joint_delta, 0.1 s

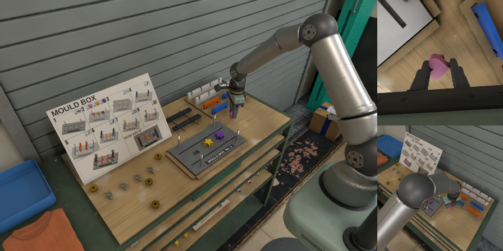R joints 16 43 12 96 -12 42 -57, 589 -76 69, 0 0 -100, 85 -52 0, 33. Torso joints 531. Camera -15 710 807, 59 -49 -64, -65 -76 0

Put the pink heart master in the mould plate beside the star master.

R403460437531568500759467
